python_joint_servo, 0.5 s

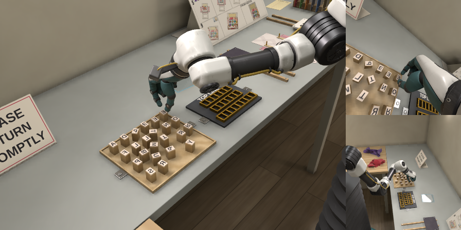R joints 14 15 75 -20 -77 72, 464 -444 58, 0 0 -100, 31 -95 0, 7, tips 15 31 123, 16 62 124, 7 43 73, -10 40 65, -21 39 59. Torso joints 456. Base. Camera 737 274 604, -31 -74 -60, -91 41 -3
arm.servo_j([0.251, 0.266, 1.317, -0.352, -1.348, 1.255])
arm.gripper.move(0.007)
arm.move_thumb(0.015, 0.031, 0.123)
arm.move_index(0.016, 0.062, 0.124)
arm.move_middle(0.007, 0.043, 0.073)
arm.move_ring(-0.010, 0.040, 0.065)
arm.move_little(-0.021, 0.039, 0.059)
torso.move(0.456)
base.move(0.000, 0.000, 0.000)

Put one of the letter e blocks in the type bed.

arm.servo_j([0.254, 0.263, 1.289, -0.357, -1.324, 1.264])
arm.gripper.move(0.014)
arm.move_thumb(0.015, 0.026, 0.124)
arm.move_index(0.015, 0.067, 0.125)
arm.move_middle(0.006, 0.043, 0.075)
arm.move_ring(-0.010, 0.040, 0.066)
base.move(0.000, 0.000, 0.001)
